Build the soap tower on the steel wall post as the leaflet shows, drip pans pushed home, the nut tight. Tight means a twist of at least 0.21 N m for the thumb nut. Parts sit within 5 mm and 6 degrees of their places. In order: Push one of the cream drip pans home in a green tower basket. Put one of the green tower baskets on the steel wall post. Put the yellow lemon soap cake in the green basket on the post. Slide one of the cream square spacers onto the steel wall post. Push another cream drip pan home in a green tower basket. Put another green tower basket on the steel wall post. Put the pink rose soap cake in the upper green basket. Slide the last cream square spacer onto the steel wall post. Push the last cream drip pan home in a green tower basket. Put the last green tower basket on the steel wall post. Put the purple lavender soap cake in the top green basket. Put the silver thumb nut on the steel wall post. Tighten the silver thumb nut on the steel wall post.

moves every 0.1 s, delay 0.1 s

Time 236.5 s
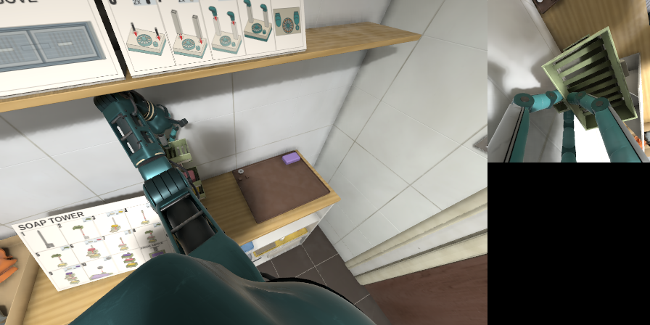C549 R431612370495599513441508420014t500481651i505503651m482511651e460587302 E545549

R503507501
R501508500
R501505500
R500502500
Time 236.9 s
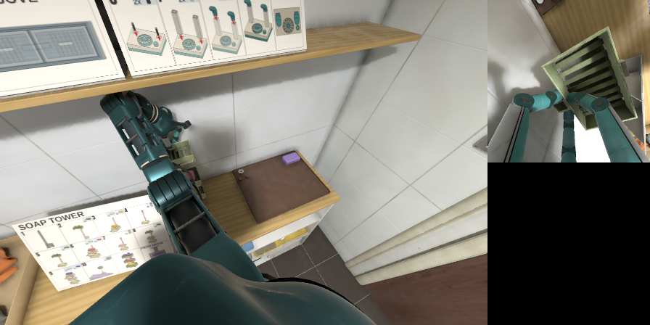C549 R433615371495599513441508420014t500481651i505503651m482511651e461589303 E545549

hold
Ri478487483m530484479
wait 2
R500501499
R500503499
R500505500
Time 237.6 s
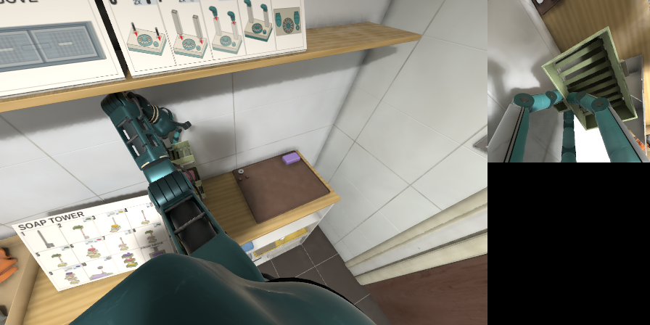C549 R433615371495599513441508420014t500481651i505503651m482511651e461590302 E545549

R500505500
R501506500
R501506500
R500505500
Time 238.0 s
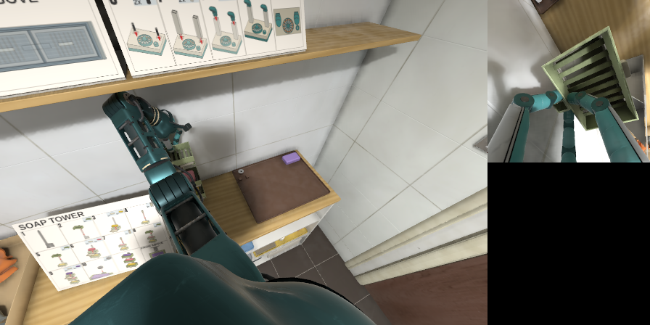C549 R433618371495599513441508420014t500481651i505503651m482511651e461591302 E545549

R500502501
Ri478487483m530484478
R500499500i478487483m530484478
Ri478487483m530484478
